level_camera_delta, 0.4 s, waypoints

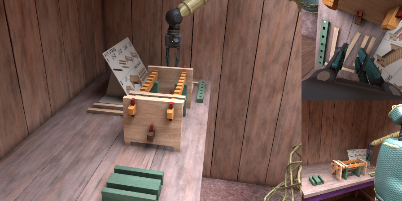R 117 429 1490, 0 100 0, -98 0 20, 31. Base. Camera 621, 0 40 92, 100 0 0

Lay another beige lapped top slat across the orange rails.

R513604557500523500500 B500500500
